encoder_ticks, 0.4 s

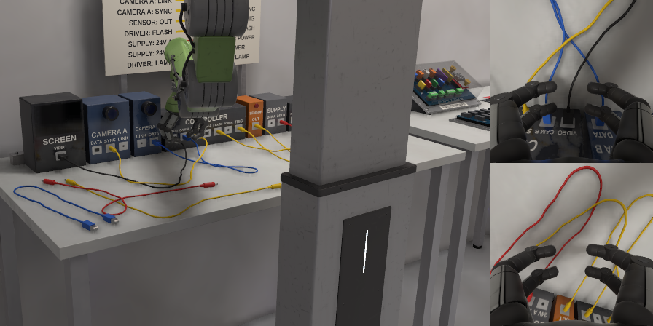R joints 29 -18 76 54 59 -146 -84, 438 -392 73, 0 0 -100, -42 91 0, 40, tips 18 -28 131, 18 28 130, -18 28 131, -18 -28 131. L joints -24 19 38 51 131 135 64, 559 -18 49, 1 -3 -100, 1 100 -3, 40, tips 18 28 131, 18 -28 130, -18 -29 131, -18 28 131. Torso joints 729. Base. Camera -963 904 551, 76 -57 -30, -60 -80 2
2373,1839,2912,2666,2718,384,1088,40,18,-28,131,18,28,130,-18,28,131,-18,-28,131,1778,2263,2479,2625,3537,3580,2771,40,18,28,131,18,-28,130,-18,-29,131,-18,28,131,729,0,0,2048

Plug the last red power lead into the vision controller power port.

2372,1839,2912,2666,2717,384,1089,41,18,-28,131,18,28,130,-18,28,131,-18,-28,131,1850,2136,2595,2678,3451,3682,2690,40,18,28,131,18,-27,130,-18,-28,130,-18,28,130,729,0,0,2048
